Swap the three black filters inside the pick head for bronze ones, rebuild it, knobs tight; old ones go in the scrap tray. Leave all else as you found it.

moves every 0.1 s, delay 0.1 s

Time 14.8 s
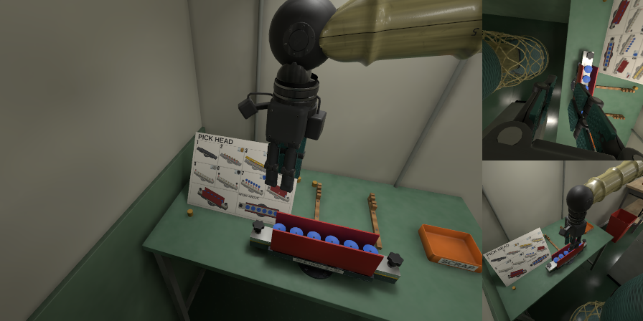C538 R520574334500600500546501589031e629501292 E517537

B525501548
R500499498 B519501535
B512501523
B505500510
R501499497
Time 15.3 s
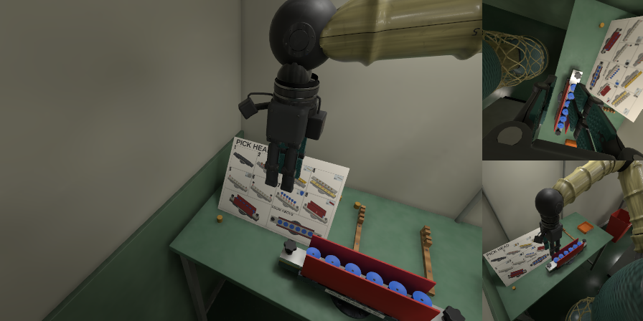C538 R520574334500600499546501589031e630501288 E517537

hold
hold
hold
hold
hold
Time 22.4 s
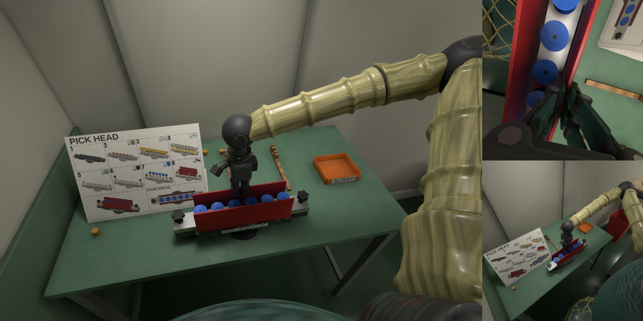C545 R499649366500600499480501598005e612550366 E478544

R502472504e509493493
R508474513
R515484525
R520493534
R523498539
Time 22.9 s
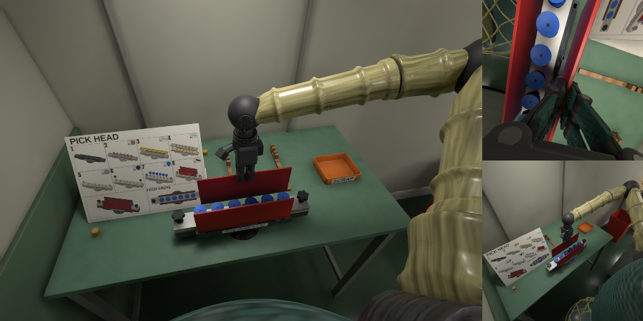C545 R505639376500600499480501598005e620549361 E478544

R523499541
R522499542
R518499544
R513499546e499505502
R507500547
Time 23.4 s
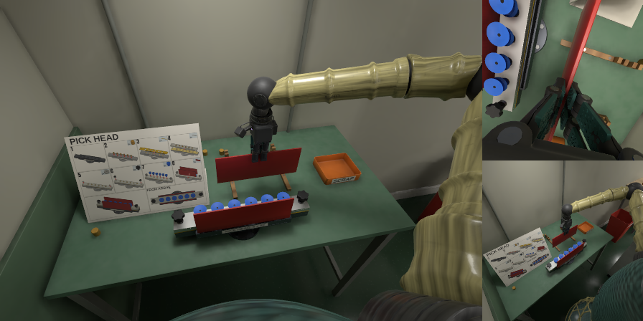C545 R516639401500600499480501598005e624552359 E478544

R502500547500500500500
R495499547
R490499547
R487499547
R485499545
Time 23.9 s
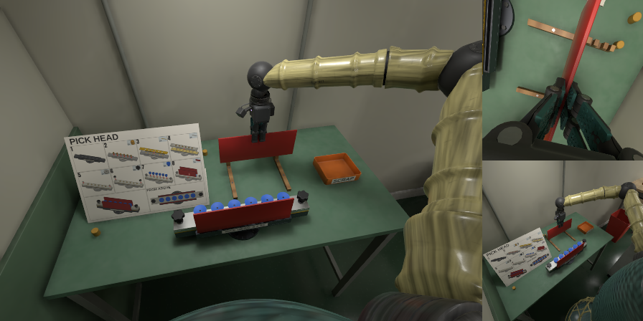C545 R514640427500600498480502598005e612552366 E478544

R485500542e471504516
R487503536
R491510524
R494514513
R497510505
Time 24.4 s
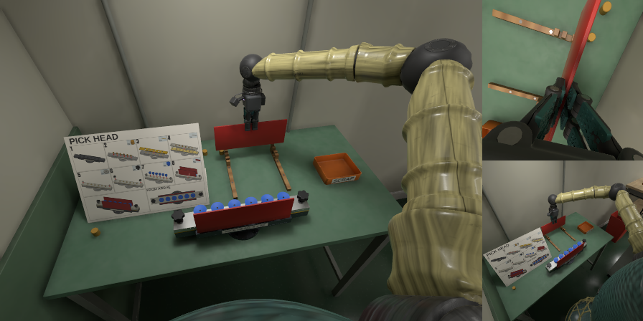C545 R508644444500600499480501598005e600555373 E478544

hold
hold
hold
hold
hold
R499500499
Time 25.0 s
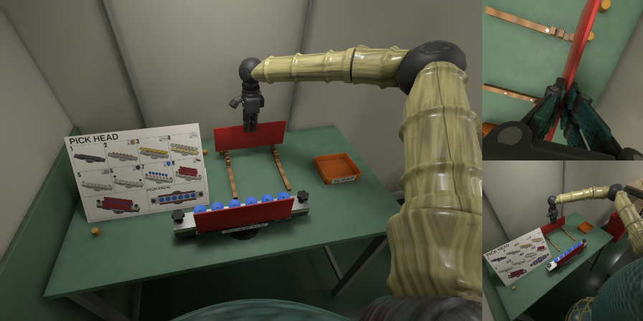C545 R508645445500600499480501598005e600555373 E478544

R500502500
R500502500501500500500
R500502500
R501502499501500500500
R501503499
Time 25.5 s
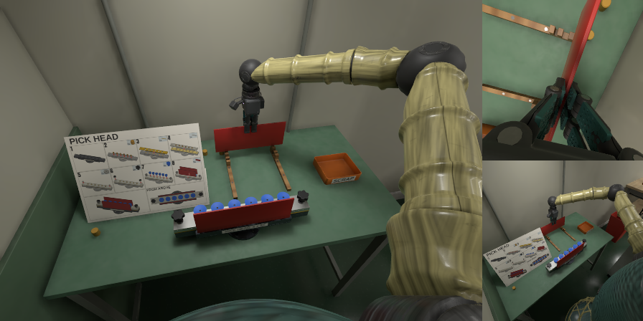C545 R508646445500600500480500598005e600556373 E478544

R500503500
R499503500
R499501501
R499500502501500500500
R499500502
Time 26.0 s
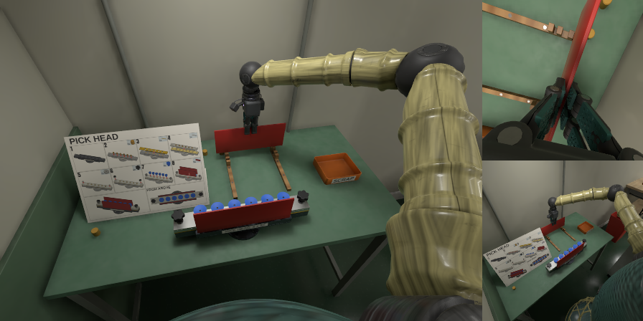C545 R508648445500600501480499598005e599556374 E478544

hold
R500502501
R500503500
R500504499500500501500
R500504498499500500500
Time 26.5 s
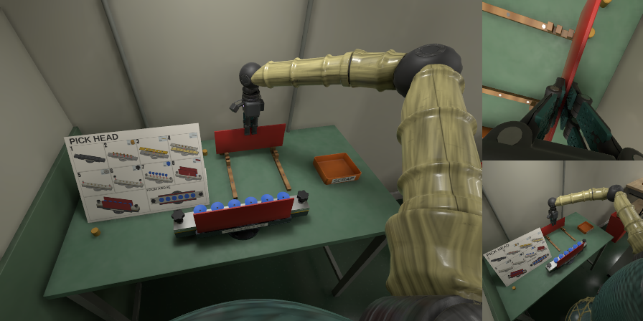C545 R508650446499600500480500598005e599557374 E478544

R500504498
R499504499
R499504499
R500503500
R500503500
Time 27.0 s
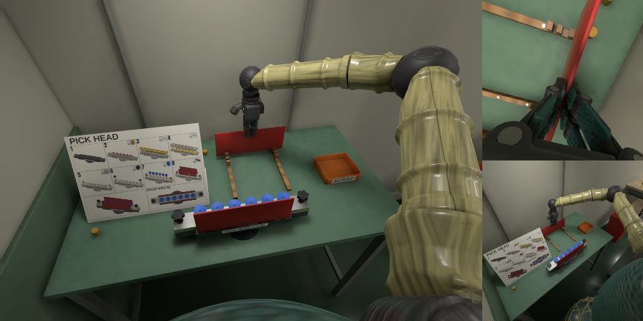C545 R509653445500600500480500598005e599558374 E478544

R499503499
R499503499
R500503499
hold
hold
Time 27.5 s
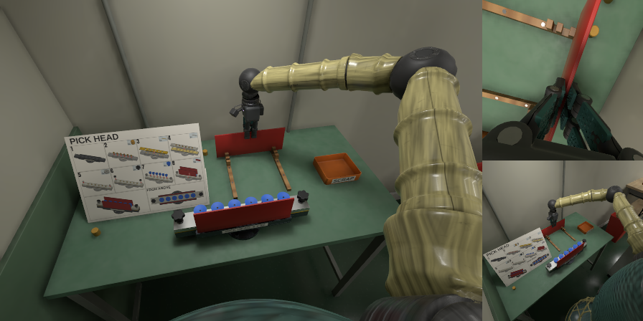C545 R509654446500600500480500598005e598559375 E478544

R500499500500500500500
hold
hold
hold
R499500500500500500510
R499500500500500500507
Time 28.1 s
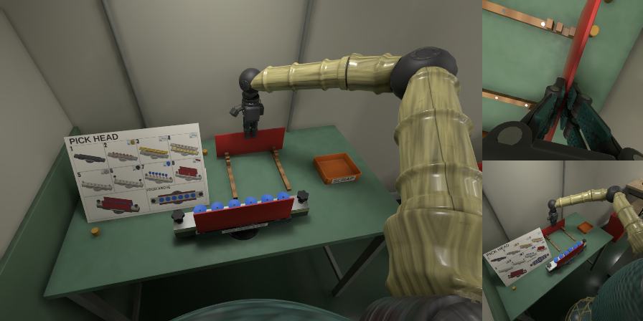C545 R509654445501600500480500598005e598558375 E478544

hold
hold
R500499499500500500519
R500489499
R499476498499500501500
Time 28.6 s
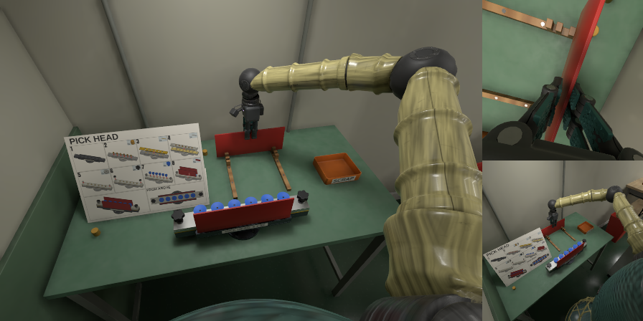C545 R509653445501600500480500598021e598558374 E478544

R498472489
R498477477500500500500
R497485464
R496492453
R496495446
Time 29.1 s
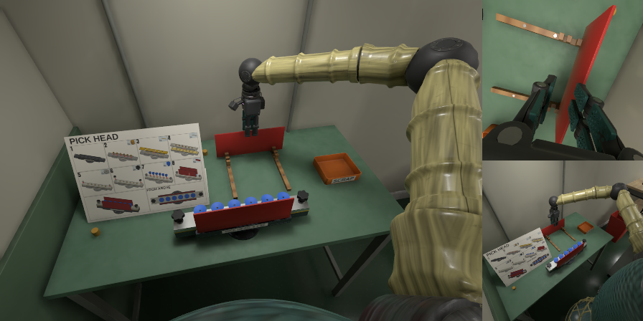C545 R508642433500600500480500598032e606552369 E478544

R496496442
R495496441
R495496441e517499490
R495496441
R496496441
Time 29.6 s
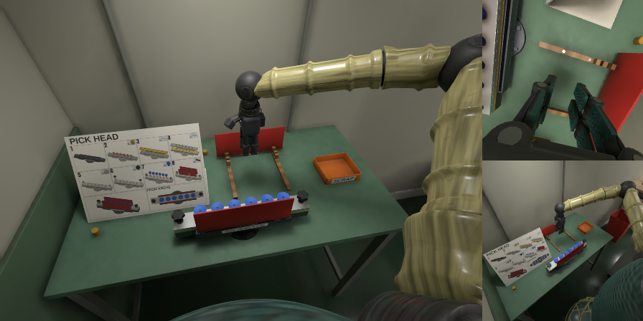C545 R506640401500600500480500598032e616549363 E478544

R495496441
R495496441
R495496441e506497496
R495496441e503497498
R496497446e499497500
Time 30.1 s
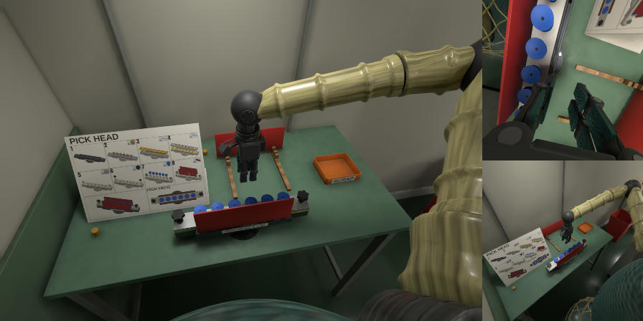C545 R504637369500600500480500598032e619547361 E478544

R496498453
R496507465
R497519478
R499525489
R500524496
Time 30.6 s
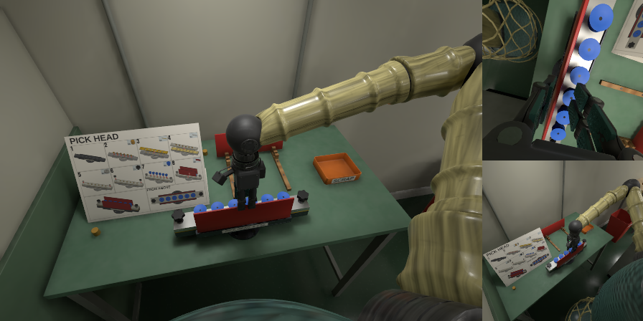C545 R503642349500600499480501598032e616547363 E478544

R500516499
R499507500500500501468
hold
R500500499500500500500
hold
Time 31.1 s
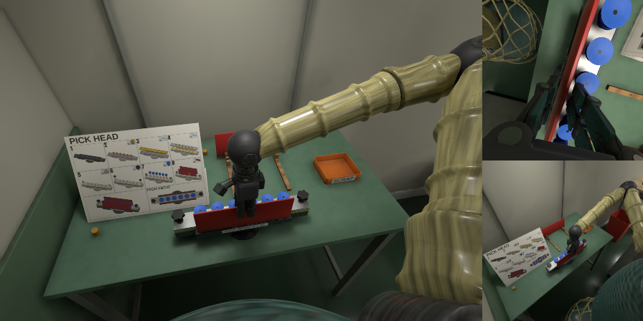C545 R503648349499600499480501598006e615549364 E478544

hold
hold
R500484500
R499468500e507488493
R499459499e508485491
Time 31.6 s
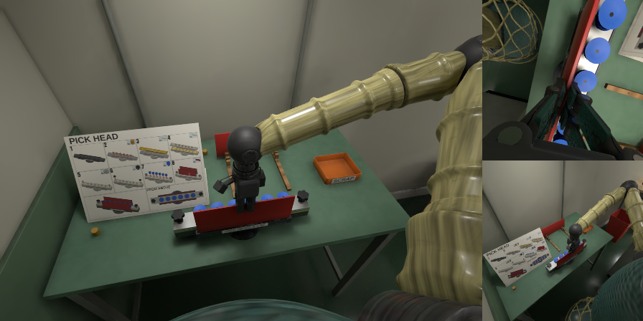C545 R503641349499600499480501598005e617547362 E478544

R499456500e507483490
R499456503
R500458508
R502465521
R503476533
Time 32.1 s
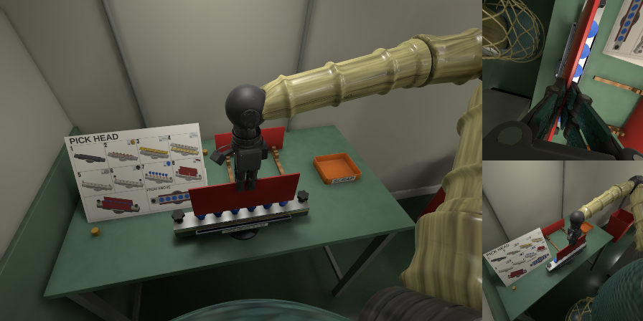C545 R503619354500600499480501598005e622539357 E478544

R504493542
R505506547
R505513548e500513505
R504514546
R504515546
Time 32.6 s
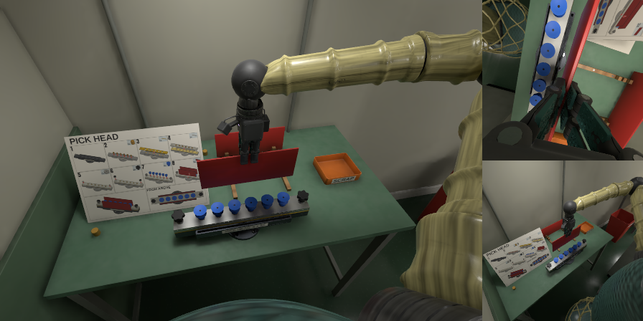C545 R505621379500600498480502598005e622543358 E478544

R504515547
R505515547
R505515547
R505515546
R504515547
